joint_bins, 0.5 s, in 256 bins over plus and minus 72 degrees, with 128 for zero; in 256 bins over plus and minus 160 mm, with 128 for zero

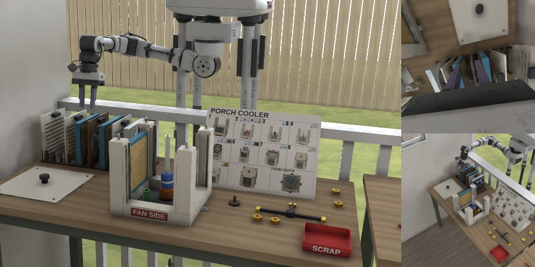R joints 91 100 -84 97 -81 85 7, 665 -346 263, 18 1 -98, -1 -100 -1, 33. Torso joints 662. Base. Camera 2147 493 658, -93 -25 -29, -27 96 3

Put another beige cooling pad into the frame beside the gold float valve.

138 124 126 127 126 127 117 76 128 128 128 128
